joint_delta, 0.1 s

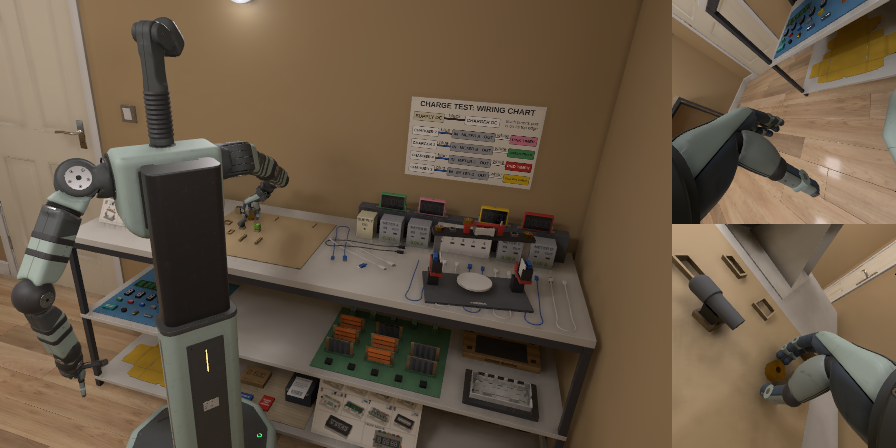R joints 68 43 24 20 -42 -43 -54, 551 -468 800, 1 0 -100, 79 61 1, 41, tips 13 13 104, 20 66 106, 6 67 105, -8 34 55. L joints 154 146 -44 65 -26 -1 -131, 167 303 528, 1 -2 -100, -100 0 -1, 81, tips 13 10 103, 18 -89 104, 3 -90 105, -11 -90 102. Torso joints 782. Base. Camera -1234 320 1620, 75 -52 -40, -56 -83 3

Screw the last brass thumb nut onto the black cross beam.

R498500506498505497495500t500500500i500500500m500500500r500499500 Lt500500500 B500500500
